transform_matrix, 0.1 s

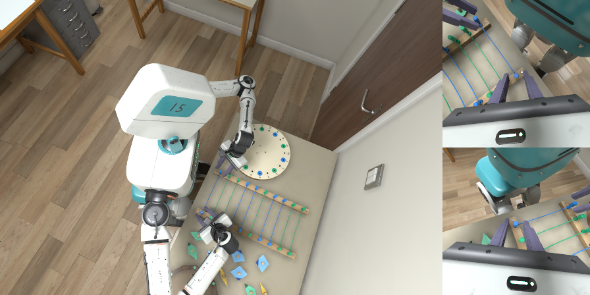R 191 -188 53, -43 43 -79, 70 71 0, 40. L 253 17 53, -28 -27 -92, -70 71 0, 41. Base. Camera 235 -307 1184, 0 36 -93, 99 11 5
right matrix: -0.561 0.705 -0.434 0.191 0.556 0.710 0.432 -0.188 0.613 0.001 -0.790 0.053; gripper: 0.040
left matrix: -0.653 -0.705 -0.278 0.253 -0.649 0.709 -0.274 0.017 0.391 0.002 -0.921 0.053; gripper: 0.041
base: 0.000 0.000 0.000

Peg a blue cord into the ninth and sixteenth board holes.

right matrix: -0.561 0.705 -0.434 0.192 0.556 0.709 0.433 -0.188 0.614 0.001 -0.790 0.053; gripper: 0.000
left matrix: -0.652 -0.704 -0.280 0.252 -0.649 0.710 -0.274 0.017 0.391 0.003 -0.920 0.053; gripper: 0.004
